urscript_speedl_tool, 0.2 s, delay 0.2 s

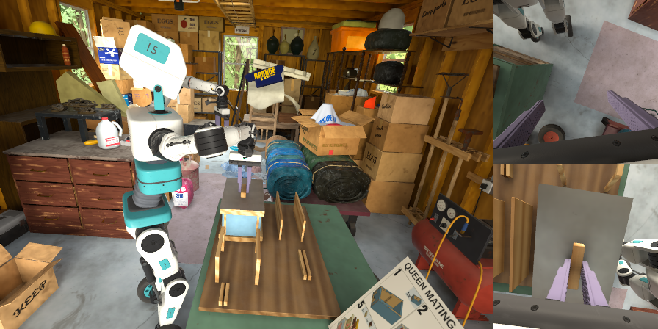R 13 512 988, 0 100 0, -100 0 3, 22. L -129 423 1495, 0 100 0, -44 0 90, 128. Base. Camera 689, 2 37 93, 100 -5 0

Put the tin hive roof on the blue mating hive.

speedl(in_tool([0.000, 0.003, 0.020, 0.00, 0.00, 0.00]), a=5) # right
rq_move(232) # right
speedl(in_tool([0.000, 0.000, 0.000, 0.00, 0.00, 0.00]), a=5) # left
rq_move(0) # left
set_base([0.000, 0.000, 0.00])
